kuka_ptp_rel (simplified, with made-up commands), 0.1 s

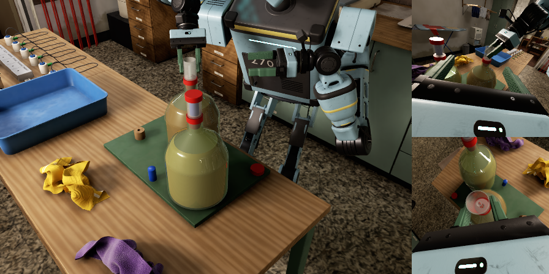R joints 11 133 39 134 -79 38 43, 455 -166 331, 54 34 -77, 54 -84 0, 41. L joints 67 18 -17 142 -118 70 4, 419 26 375, 40 -91 -7, -91 -40 -5, 110. Torso joints 360. Base. Camera 1325 372 837, -70 -39 -60, -48 88 -2

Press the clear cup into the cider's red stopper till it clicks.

R: PTP_REL {A1 -0.11, A2 0.08, A3 -0.02, A4 -0.04, A5 -0.08, A6 -0.08, A7 0.05}
R: GRIP(53.1)
L: PTP_REL {A1 -0.05, A2 0.01, A3 0.00, A4 -0.05, A5 0.02, A6 -0.04, A7 -0.06}
